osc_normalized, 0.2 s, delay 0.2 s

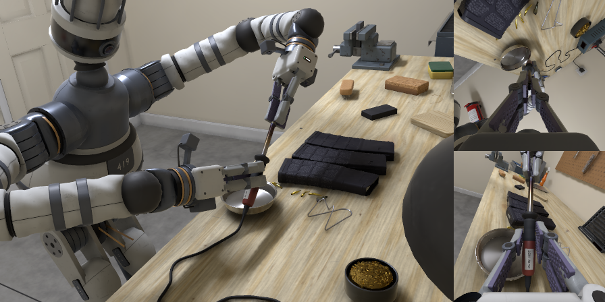R 477 -65 80, 35 90 -26, 89 -23 40, 20. L 481 55 151, 4 -79 -61, 79 -35 50, 4. Camera 853 -731 499, -48 76 -43, 86 50 -9

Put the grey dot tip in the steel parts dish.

[-0.007, 0.003, -0.001, 0.001, -0.058, -0.042, 1.00, -0.011, -0.001, 0.002, -0.019, 0.512, 0.399, 1.00]
